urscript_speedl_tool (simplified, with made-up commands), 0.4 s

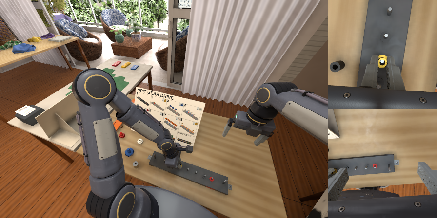R 312 438 272, 0 100 0, 94 0 -35, 110. L 81 653 246, 36 93 -11, -28 0 -96, 12. Base. Camera 1486, 0 71 71, 100 0 0

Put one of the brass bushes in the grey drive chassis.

right: speedl(in_tool([0.000, 0.001, 0.000, 0.00, 0.00, 0.00]), a=5)
right: rq_move(0)
left: speedl(in_tool([-0.010, 0.002, 0.021, 0.00, 0.00, 0.00]), a=5)
left: rq_move(255)
set_base([0.000, 0.000, 0.000])
